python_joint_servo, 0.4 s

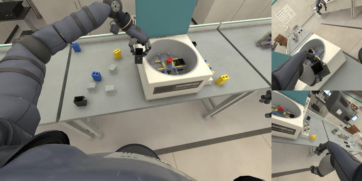R joints 120 109 -113 135 65 -71 39, 381 -419 276, -1 0 -100, 99 -15 -1, 43, tips 15 18 125, 24 76 125, 7 76 125, -10 40 66, -21 39 60. L joints 78 35 -71 83 101 -70 -38, 577 94 269, 0 0 -100, -16 99 0, 34, tips 15 -22 124, 24 -71 125, 7 -71 125, -10 -43 56, -22 -42 51. Torso joints 748. Base. Camera 117 14 665, 51 11 -85, 21 -98 0
right.servo_j([2.096, 1.897, -1.977, 2.355, 1.137, -1.238, 0.673])
right.gripper.move(0.043)
right.move_thumb(0.015, 0.018, 0.125)
right.move_index(0.024, 0.076, 0.125)
right.move_middle(0.007, 0.076, 0.125)
right.move_ring(-0.010, 0.040, 0.066)
right.move_little(-0.021, 0.039, 0.060)
left.servo_j([1.355, 0.618, -1.242, 1.446, 1.755, -1.230, -0.667])
left.gripper.move(0.034)
left.move_thumb(0.015, -0.022, 0.124)
left.move_index(0.024, -0.071, 0.125)
left.move_middle(0.007, -0.071, 0.125)
left.move_ring(-0.010, -0.043, 0.056)
left.move_little(-0.022, -0.042, 0.051)
torso.move(0.748)
base.move(0.000, 0.000, 0.000)

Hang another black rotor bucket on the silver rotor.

right.move_thumb(0.014, 0.018, 0.125)
right.move_index(0.024, 0.077, 0.125)
left.servo_j([1.384, 0.379, -1.281, 1.199, 1.606, -1.119, -0.475])
left.gripper.move(0.019)
left.move_thumb(0.017, -0.050, 0.115)
left.move_index(0.022, -0.055, 0.121)
left.move_middle(0.006, -0.056, 0.120)
left.move_ring(-0.010, -0.044, 0.055)
left.move_little(-0.021, -0.042, 0.051)
